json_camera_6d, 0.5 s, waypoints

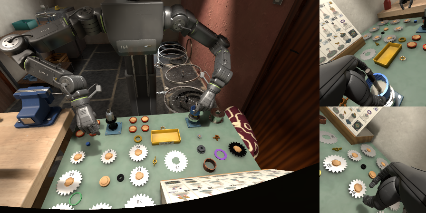R -254 98 604, 12 71 69, 37 61 -70, 10, tips 13 23 105, 13 55 105, 5 37 62, -9 34 55, -18 33 50. L 184 14 739, -31 61 73, 39 -61 69, 30, tips 13 -9 105, 13 -66 105, 5 -38 52, -9 -35 47, -18 -35 43. Base. Camera 1404, 0 -75 -66
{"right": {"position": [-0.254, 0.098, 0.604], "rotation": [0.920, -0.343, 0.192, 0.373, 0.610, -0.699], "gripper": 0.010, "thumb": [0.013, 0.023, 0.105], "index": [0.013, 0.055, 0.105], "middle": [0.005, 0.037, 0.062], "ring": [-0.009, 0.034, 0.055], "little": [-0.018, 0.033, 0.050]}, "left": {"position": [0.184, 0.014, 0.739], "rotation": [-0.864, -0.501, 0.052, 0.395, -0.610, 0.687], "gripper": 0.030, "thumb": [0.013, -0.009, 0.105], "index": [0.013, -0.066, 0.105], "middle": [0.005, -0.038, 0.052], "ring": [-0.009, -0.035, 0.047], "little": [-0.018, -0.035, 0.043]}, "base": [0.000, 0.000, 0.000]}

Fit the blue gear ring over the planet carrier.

{"right": {"position": [-0.254, 0.098, 0.604], "rotation": [0.920, -0.342, 0.192, 0.373, 0.610, -0.699], "gripper": 0.011, "thumb": [0.013, 0.023, 0.105], "index": [0.013, 0.056, 0.105], "middle": [0.005, 0.037, 0.062], "ring": [-0.009, 0.034, 0.055], "little": [-0.017, 0.033, 0.049]}, "left": {"position": [0.185, 0.030, 0.753], "rotation": [-0.864, -0.500, 0.053, 0.395, -0.611, 0.686], "gripper": 0.015, "thumb": [0.015, -0.025, 0.103], "index": [0.014, -0.050, 0.102], "middle": [0.005, -0.038, 0.052], "ring": [-0.009, -0.035, 0.047], "little": [-0.018, -0.035, 0.043]}, "base": [0.000, 0.000, 0.000]}
